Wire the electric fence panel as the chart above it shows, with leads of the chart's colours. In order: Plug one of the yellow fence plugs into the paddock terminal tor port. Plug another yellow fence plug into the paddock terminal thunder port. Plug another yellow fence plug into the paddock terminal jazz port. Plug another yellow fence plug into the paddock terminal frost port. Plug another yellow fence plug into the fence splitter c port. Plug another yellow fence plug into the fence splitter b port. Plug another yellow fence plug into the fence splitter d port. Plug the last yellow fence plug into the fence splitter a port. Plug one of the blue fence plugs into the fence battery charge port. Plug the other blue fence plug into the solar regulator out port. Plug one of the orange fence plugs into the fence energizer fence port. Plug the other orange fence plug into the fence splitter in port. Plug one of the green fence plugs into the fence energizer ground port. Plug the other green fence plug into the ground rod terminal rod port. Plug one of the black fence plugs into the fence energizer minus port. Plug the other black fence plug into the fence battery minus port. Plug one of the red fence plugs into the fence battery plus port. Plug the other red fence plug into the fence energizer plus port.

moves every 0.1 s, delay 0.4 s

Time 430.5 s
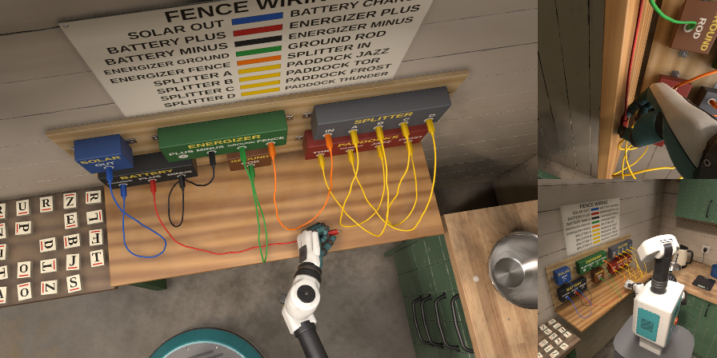C575 R542822295571553546447497585004t514533625i515562627m507543574r490540566l478540559e544782179

Rt503519493i505476490m500500497r500500497
Rt503518494m500500497r500500497l501500498
Rm500500497r500500497l500500498
Rm500500497r500500497l500500498
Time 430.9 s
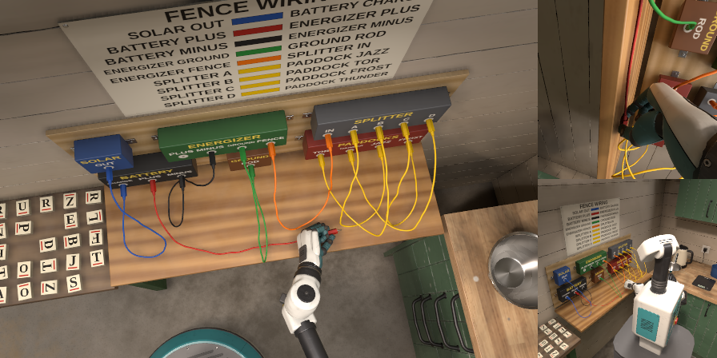C575 R542822295571553546447497585001t514536624i515561626m507543572r490540564l479540557e544782179

hold
R502504498496501499500t501509497i502488496m500500499r500500499
R502504498492501496500t500500499i500499500m500500502r500500501l500500501
R501504498491501496500t500498500i500502500m500500502
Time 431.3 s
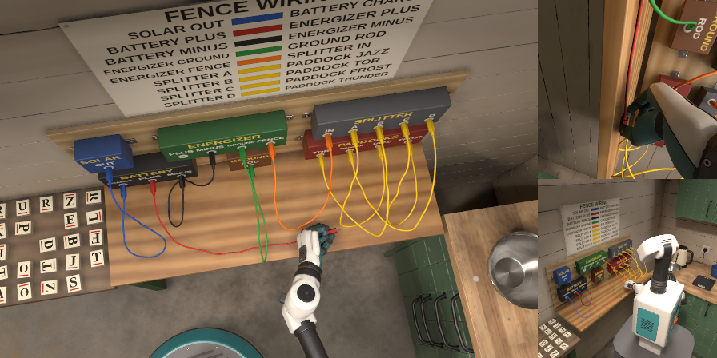C575 R542822295571553546447497585001t514536624i515561626m507544568r490540560l479540554e544782179

R501504499t500497500i500503500
Rt501504500i501492498m499500505r500500505l500499505
R501505499498500500500t502507499i502490498m500500502r500501503l501500502
R502505498499500502500m500500499r500501500l500501500
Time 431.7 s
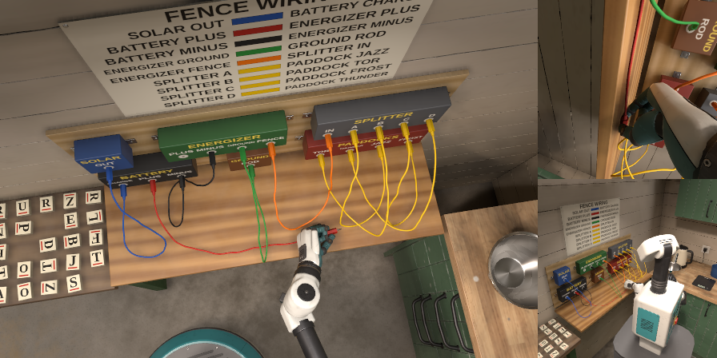C575 R542822295573553543447504585003t514535624i515563626m507544568r490540560l479540554e543783180

R503505495502501504500l501501498
R505505493504501505500m500500497r500500497l500500498
R506505492504501505500t501504499i502490497m500500497r500501498l500500498
R506505491
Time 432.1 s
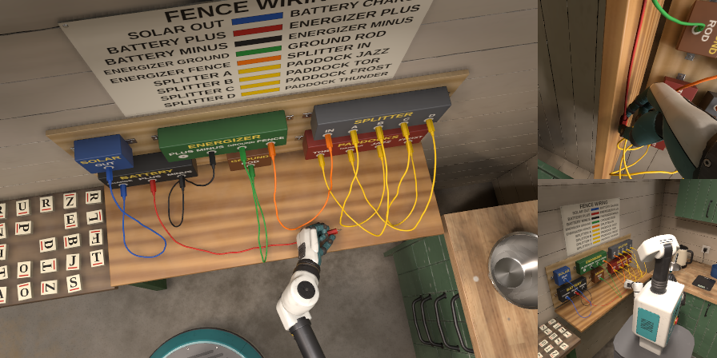C575 R542822295573553542447506585002t514536624i515562626m506544571r490540563l479539557e543783180

R505505491499501502500
R504504493
R503504495
hold
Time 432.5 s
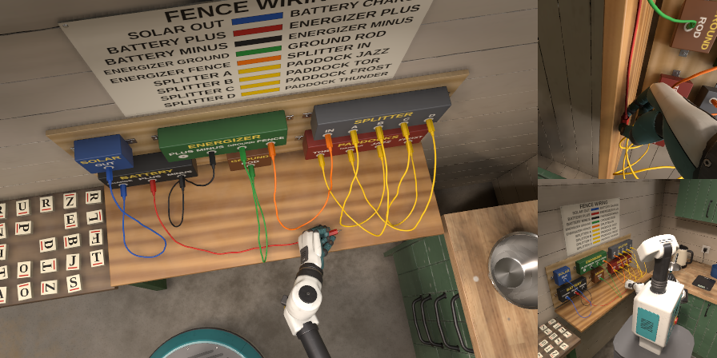C575 R543822294570555546447496585001t514538624i515563626m507544567r490541560l478540555e548778178

hold
R502502498t502503499i502486496r499500499
R502499497t503510497i504480494
R502495498t503516494i504475491m500501498r500501498l500501498
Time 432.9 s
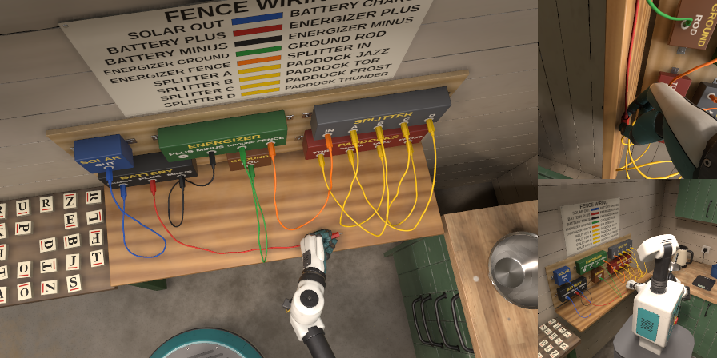C575 R544822292569556546447496585000t514538624i515564626m507544567r490542560l478540554e550775178

R499493497499500499500t503518493r500501498
R490492489496498494500t502517494i503483494m500501497r500501498
R480492478492496488500t501512496i502490497r500501498l500501498
R473490472490495486500t501510497i501492497
